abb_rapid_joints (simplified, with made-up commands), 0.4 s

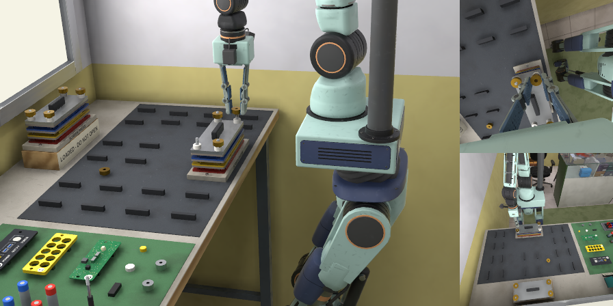R joints 12 4 -6 140 1 37 -110, 310 -90 122, 0 0 -100, -100 -2 0, 25. Torso joints 393. Base. Camera -194 1584 776, 27 -87 -41, -96 -28 -5
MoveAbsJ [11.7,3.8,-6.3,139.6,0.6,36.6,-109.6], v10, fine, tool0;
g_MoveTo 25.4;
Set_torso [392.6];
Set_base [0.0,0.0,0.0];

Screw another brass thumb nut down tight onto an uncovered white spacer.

MoveAbsJ [11.8,5.7,-6.2,140.3,1.0,33.9,-110.0], v30, fine, tool0;
g_MoveTo 16.9;
Set_base [0.2,-0.1,0.0];
